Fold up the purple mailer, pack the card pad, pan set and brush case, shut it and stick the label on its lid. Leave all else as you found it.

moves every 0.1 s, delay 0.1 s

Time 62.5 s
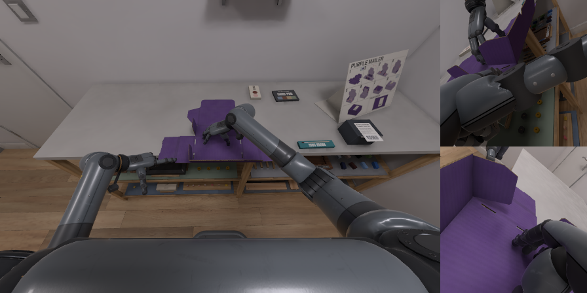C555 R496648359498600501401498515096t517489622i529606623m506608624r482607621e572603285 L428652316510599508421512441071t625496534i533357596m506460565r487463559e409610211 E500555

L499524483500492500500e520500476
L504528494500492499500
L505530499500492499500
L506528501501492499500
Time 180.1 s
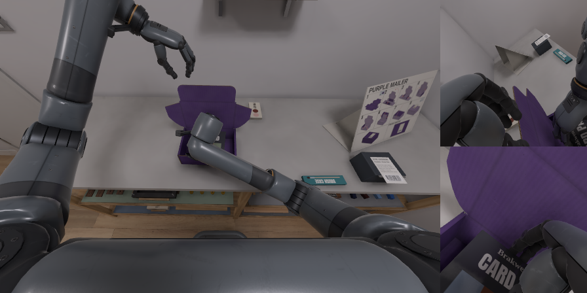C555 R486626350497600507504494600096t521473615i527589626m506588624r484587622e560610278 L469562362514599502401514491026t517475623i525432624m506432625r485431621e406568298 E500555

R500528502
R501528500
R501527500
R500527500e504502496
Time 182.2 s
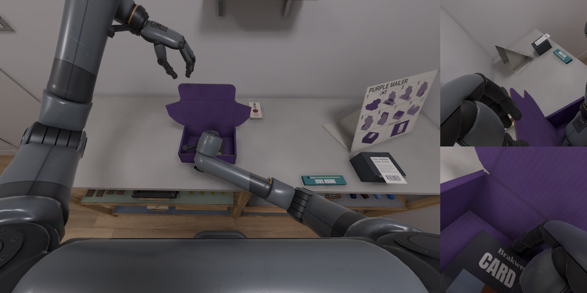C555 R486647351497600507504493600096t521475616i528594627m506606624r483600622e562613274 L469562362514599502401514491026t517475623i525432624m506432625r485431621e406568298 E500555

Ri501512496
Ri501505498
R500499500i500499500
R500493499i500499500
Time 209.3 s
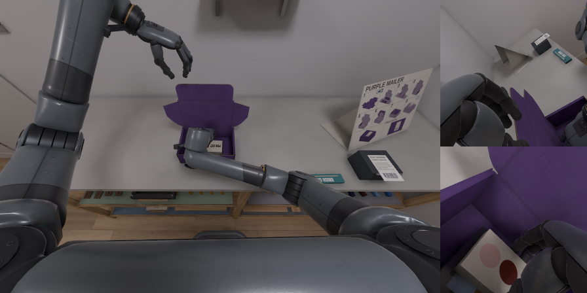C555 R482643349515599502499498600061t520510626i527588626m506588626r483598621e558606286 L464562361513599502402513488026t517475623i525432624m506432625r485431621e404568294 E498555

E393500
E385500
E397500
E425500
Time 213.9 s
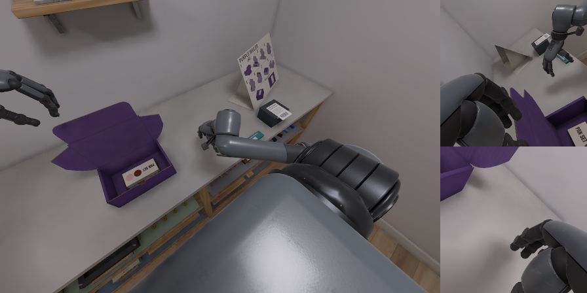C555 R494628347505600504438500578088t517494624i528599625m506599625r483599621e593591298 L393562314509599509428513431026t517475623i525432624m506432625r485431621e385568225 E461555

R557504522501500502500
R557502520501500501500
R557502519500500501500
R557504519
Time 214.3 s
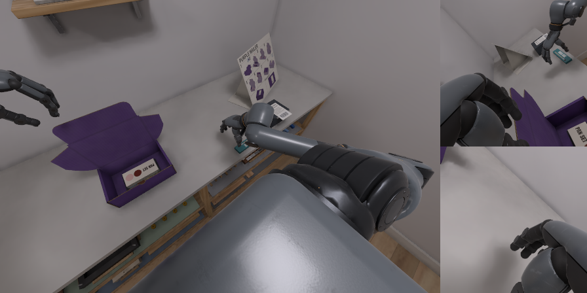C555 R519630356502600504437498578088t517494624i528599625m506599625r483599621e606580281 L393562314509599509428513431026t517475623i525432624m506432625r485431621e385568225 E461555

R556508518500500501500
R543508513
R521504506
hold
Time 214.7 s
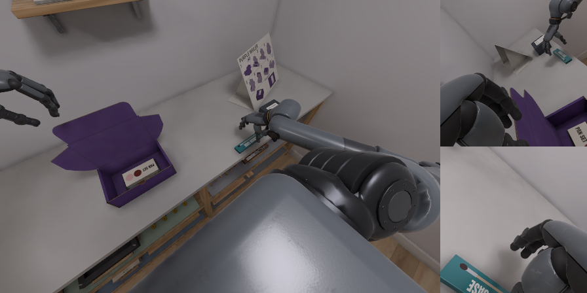C555 R536632361500600503437498577088t517494624i528599625m506599625r483599621e610573274 L393562314509599509428513431026t517475623i525432624m506432625r485431621e384568225 E461555

hold
hold
hold
R501513499t500503500i500497500m500498500r500497500
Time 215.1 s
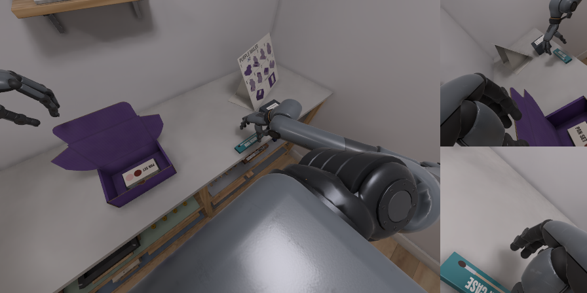C555 R537632361501600504437498578088t517494624i528599625m506599625r483599621e610573273 L393562314509599509428513431026t517475623i525432624m506432625r485431621e385568225 E461555

R502527499t500508500i499491500m500492500r501491500
R501531499t500511500i499488500m500489500r501488500
R501529499t500511500i500495500m500489500r500495500
R500524500t500503500i500495500m500495500r500495500
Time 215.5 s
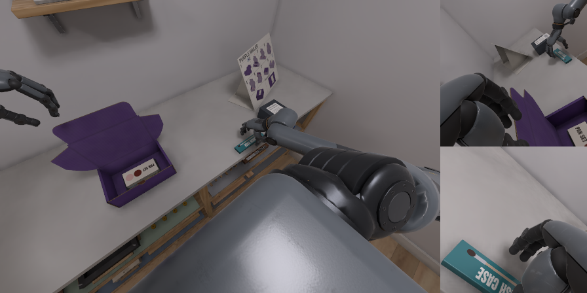C555 R537643360501600503437498578070t517503624i527589625m506591625r484589621e609577273 L393562314509599509428513431026t517475623i525432624m506432625r485431621e385568224 E461555

R500517500t500503500m500497500r500497500
R500508500t500505500i500495500
Rt500500499i500499500
Rt500503500i500498500m500498500r500497500 L500500500
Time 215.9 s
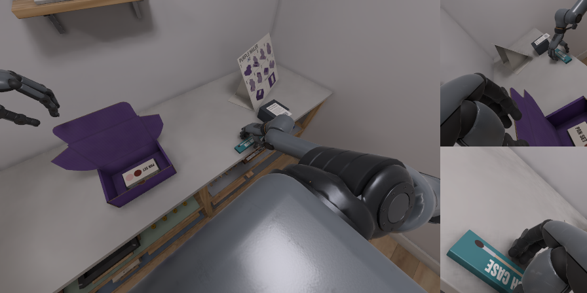C555 R537648361501600504437498577064t517506623i527585625m506587625r484586621e607581273 L393562314509599509428513431026t517475623i525432624m506432625r485431621e385568225 E461555

Rt501511500i500494500m500496500r500495500
Rt501515500i499492500m500495500
R501500500t501513500i500494500
R500498500t501508500i500498500m500499500
Rt500504500i500501500m500502500r500499500
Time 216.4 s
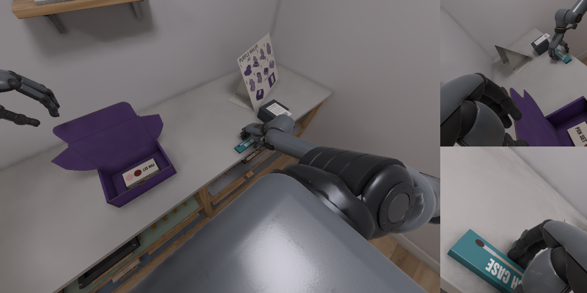C555 R537648361501600504437498578057t517508624i527581625m506583625r484581621e607581273 L393562314509599510428513431026t517475623i525432624m506432625r485431621e384568225 E461555

Rt500501500i500503500
Rt500499500m500502500
Ri500503500
Ri499493500m500493500r500505500
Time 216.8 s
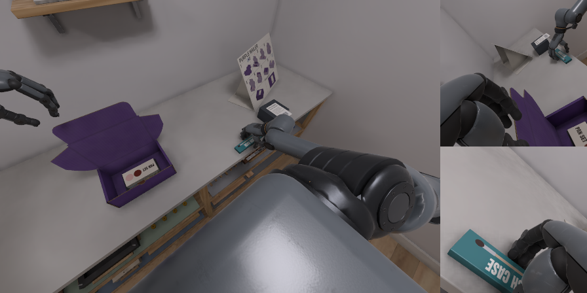C555 R537648360501600503437498578059t517508624i527583625m506584625r484581621e607580272 L393562314509599509428513431026t517475623i525432624m506432625r485431621e385568225 E461555

Rt501509500i499492502m500491502
Rt503524500m500493503
R501499500t504524500i499493501m500492502
R501500500t504527498i499490500m500490500
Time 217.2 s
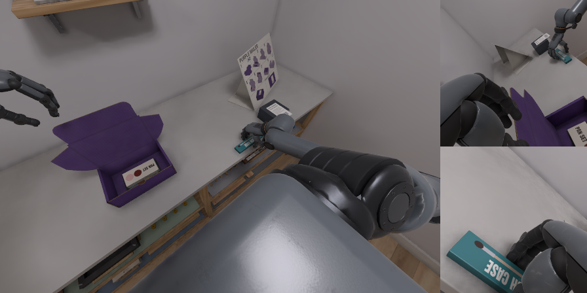C555 R537648360501600503437498578046t518514624i526576626m506577626r484585621e607580273 L393562314509599509428513431026t517475623i525432624m506432625r485431621e385568225 E461555

Rt505529494i499488499m500488499 L500500501
Rt504529493m500488498
Rt504529493
Rt503529492
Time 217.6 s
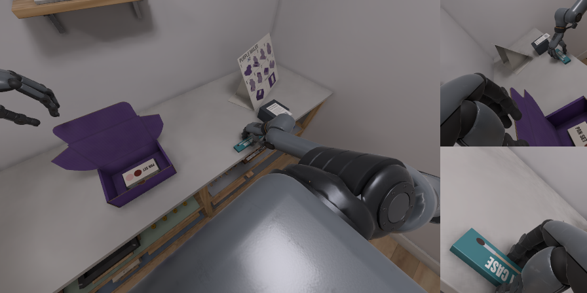C555 R537647361501600504437498577033t521526626i526577627m506576628r484585621e607580273 L393562314509599509428513431026t517475623i525432624m506432625r485431621e385568225 E461555

Rt503529492
Rt503529492
hold
L500500500
E503500
E519500
E548500
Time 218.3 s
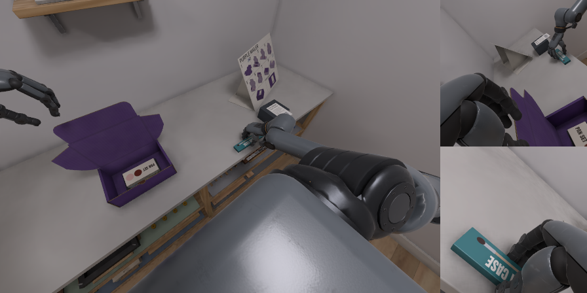C555 R538647360501600504437498578033t521528626i526578627m506576629r484585621e608580272 L394562315509599509428513432026t517475623i525432624m506432625r485431621e385568226 E462555

E581500
E606500
E615500
L500500500 E604500
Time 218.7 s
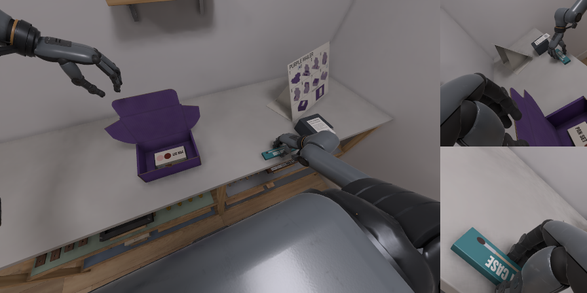C555 R580647340502600503467498594033t521528626i526578627m506576629r484585621e616580233 L429562346512599506409513460026t517475623i525432624m506432625r485431621e390568265 E481555

E575500
hold
hold
hold
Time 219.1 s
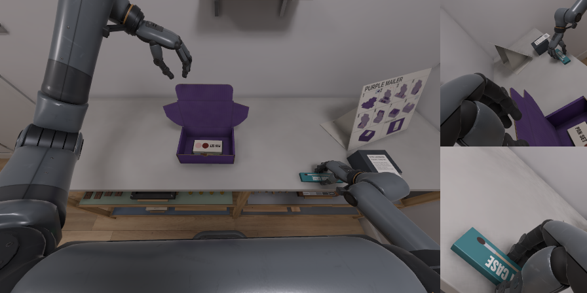C555 R610647309503600502498498600033t521528626i526578627m506576629r484585621e611580197 L468562362513599502401513490026t517475623i525432624m506432625r485431621e406568297 E499555

hold
hold
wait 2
R500497500
R499491500
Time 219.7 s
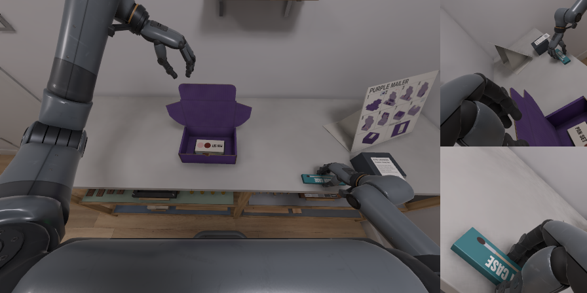C555 R611647308503600502499498600033t521528626i526578627m506576629r484585621e610580196 L469562362513599501401513491026t517475623i525432624m506432625r485431621e406568298 E500555

R499480501
R496470502
R479470508500500501500
R462475514500499501500 L500500500
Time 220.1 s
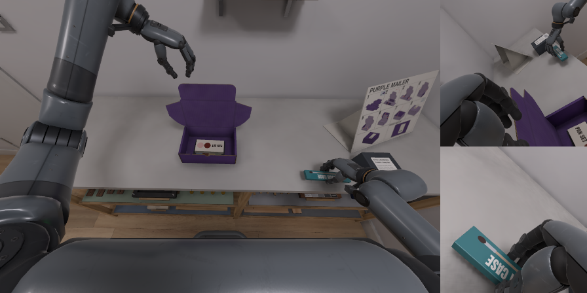C555 R607636310502600502499498600033t522528626i526578627m506577629r484585621e612577196 L469562362513599501401513491026t517475623i525432624m506432625r485431621e406568298 E500555

R452483519500499501500e506513521
R448489521501499501500e506517527
R447492520
R447493518500500501500
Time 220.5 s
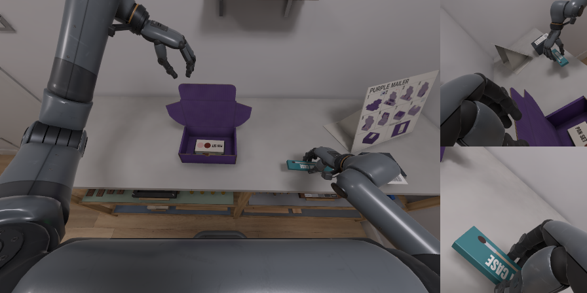C555 R588631317501600503498497600033t522528626i526578627m506577629r484585621e614582203 L469562362513599501401513491026t517475623i525432624m506432625r485431621e406568298 E500555

R446493517
R446493517
R446492516499500500500
R446491515499501500500
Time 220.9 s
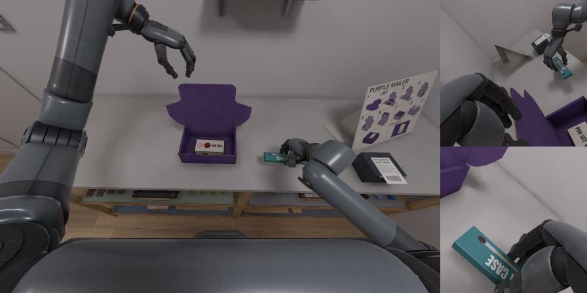C555 R564628325501600503499497600033t522528626i526578627m506577629r484585621e614592221 L469562362513599502401513491026t517475623i525432624m506432625r485431621e406568298 E500555

R448492514499501500500
R449492512499501500500
R452493511
R454493510500501500500
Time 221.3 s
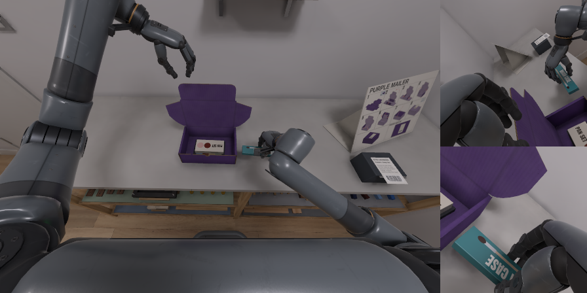C555 R542624330502600501501499600033t522528626i526578627m506577629r484585621e606603244 L469562362513599501401513491026t517475623i525432624m506432625r485431621e406568298 E500555

R452493509
R450493509500500500500
R448494509500500500500
R446495510e459502538
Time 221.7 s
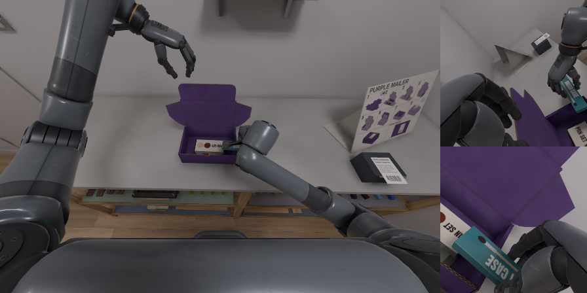C555 R521622335502600501502499600033t522528626i526578627m506577629r484585621e591609262 L469562362513599501401513491026t517475623i525432624m506432625r485431621e406568298 E500555

R445496511500501500500e457499537
R445497512e455497532
R447502516501500500500
R454506518
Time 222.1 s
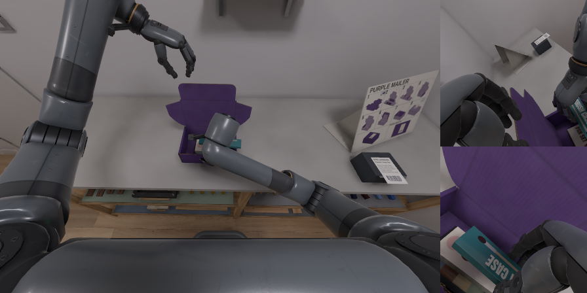C555 R497620340503600501503499600033t522528626i526578627m506577629r484585621e572609277 L469562362513599501401513491026t517475623i525432624m506432625r485431621e407568298 E500555

R473505512
hold
hold
R503500500501501501500
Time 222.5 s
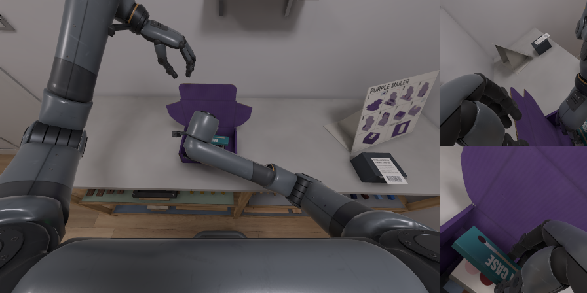C555 R487622344503600502503498600033t522528626i526578627m506577629r484585621e561607283 L469562362513599501401513491026t517475623i525432624m506432625r485431621e407568298 E500555

hold
hold
R499508507 L499500500
R499516512
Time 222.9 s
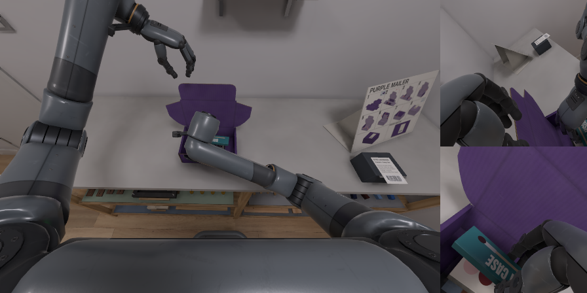C555 R487622344503600503504497600033t522528626i526578627m506577629r484585621e562607282 L469562362513599501401513491026t517475623i525432624m506432625r485431621e407568298 E500555

R500521511
R500523507
R500525503
R500524501e504502496
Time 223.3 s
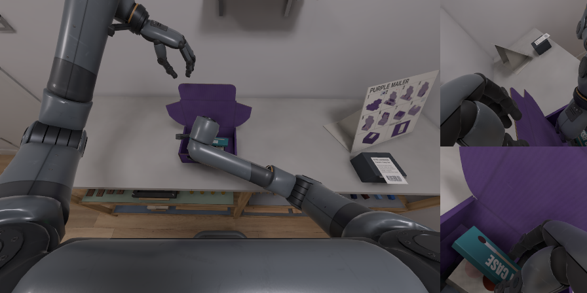C555 R487633349503600502504498600033t522528626i526578627m506577629r484585621e562608281 L469562362513599501401513491026t517475623i525432624m506432625r485431621e406568298 E500555

R501519500
R501512500
R500506499
hold
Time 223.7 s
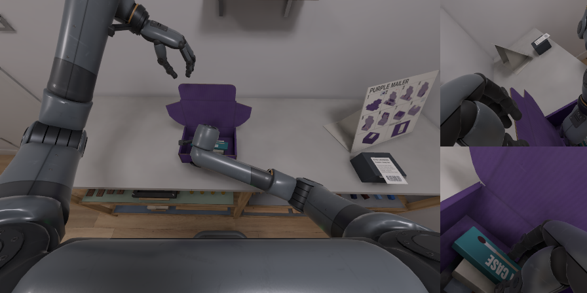C555 R487639349503600503504497600033t522528626i526578627m506576629r484585621e563609280 L469562362513599501401513491026t517475623i525432624m506432625r485431621e406568298 E500555

hold
R500502500
R500502500499500500500t499506498i499489499m500490498 L501500501500498500500t500503501i500497501m500497500r500497500
Rt500502500i500496500m500497500 L503496501501490497500t500505501i500495501m500495500r500495500
R500501500t501500500i500501500m500501500 L505494502501482494500t500505500
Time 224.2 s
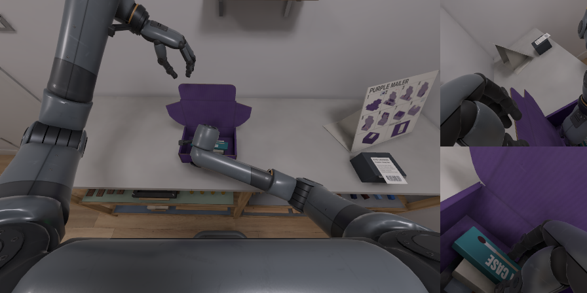C555 R487639349503600502504497600033t522528626i526578627m506576629r484585621e563609280 L469562362513599502401513490027t517475623i525431624m506431625r485431621e406568298 E500555

Rt500501500i500503500m500503500r500502500 L506498502502478493500i500497500
Rt500501500i500503500m500503500r500503500 L507505503502476494500
R500501499t500499499i500503499m500503499r500504500 L508509503503476494500
R500499499t499495499m500504499r499506500 L508509503504476494500
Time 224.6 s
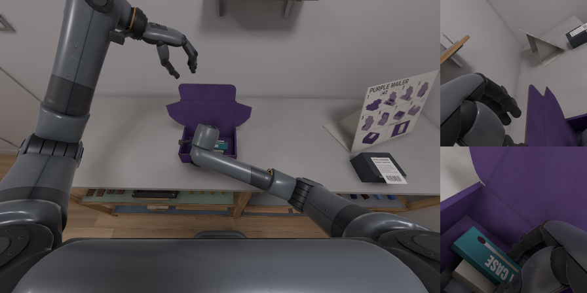C555 R487639349503600502504498600038t522525627i527580628m506578628r484587621e563609280 L472561364520597509411522461036t517480624i526427625m506427625r485427621e402574293 E500555

R500490499t497490497i500501498m500506497r499510500 L508507502504476494500
R500478499t496488497i500502498m500507497r499511500 L508506501505476494500
R499467495t496487498i501506498m500510497r499511500 L508505500506476495500
R500461489500499501500t498490499m500507499 L509504500506476495500
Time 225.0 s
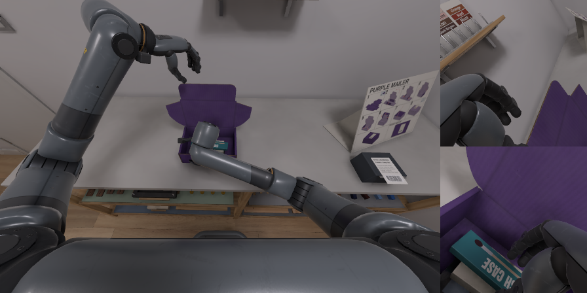C555 R487633348503600502504498600052t519515624i527582625m506585625r483599621e562608281 L476565365523594525436534431037t517480624i526427625m506427625r485426621e400583285 E500555

R505467482500498506500t499494500i500503500m500503500r499506500 L509503500506476496500
R511480478499498513500m500498500r500504500e522509482 L509502499506476497500
R516497477499499520500i500498500m500496500r500502500 L510502498507476498500
R519510479500499525500t499500500m500496500r500499500 L511502499507476498500
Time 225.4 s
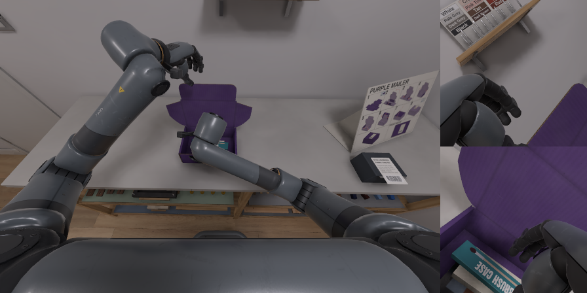C555 R489621340489599502502499600064t517507623i527587625m506589625r482606621e570611274 L480566365516590540467544416037t517480624i526427625m506427625r485426621e405588285 E500555

R523511481500501527500r500497500 L510504504507476498500
R528507483500502527500r500496500 L509505510507478499500
R533507486500502525500r500496500 L505504508505487500500
R534507488500501521500r500495500
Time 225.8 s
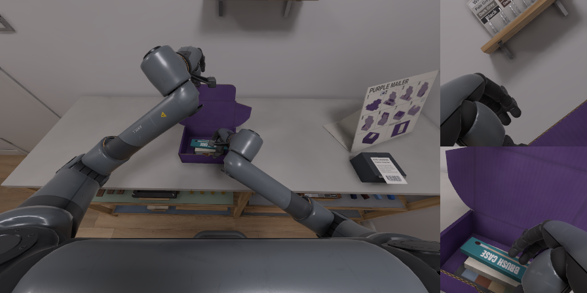C555 R497625333455589502503499600062t517507623i527585625m506586625r482603621e582616254 L483567368504586552494552415037t517480624i526427625m506427625r485426621e412590289 E500555

R521504492500500512500r500495500 L498500500500499500500
R506501497500500504500r500495500
Rr500496500
Rr500496500
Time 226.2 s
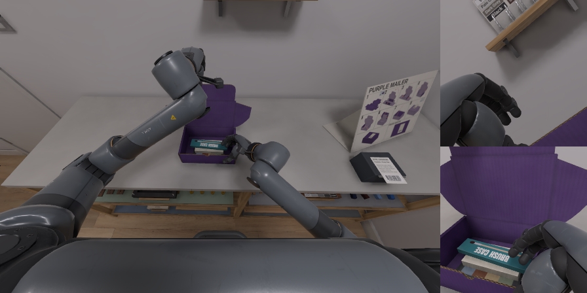C555 R506626330438579502504500600062t516507623i527585625m506586625r483597621e591614238 L483568368502585553497553415037t517480624i526427625m506427625r485426621e413591290 E500555

Rr500496500
Rr500495500
R501500499r500495500 L501499499
R501500499r500495500 L501499499
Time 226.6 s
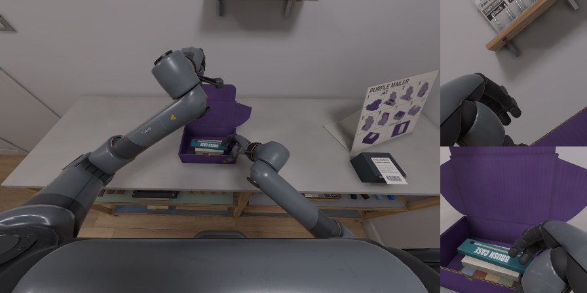C555 R505626330439579502504500600062t516508623i527585625m506586625r483593621e591614238 L483568368502585553497553415037t517480624i526427625m506427625r485426621e413591290 E500555

Rr500495500
hold
hold
R494508500t500505500i500495500m500495500r500496500 L500509500499500500500t500494500i499506500m500506500r501506500
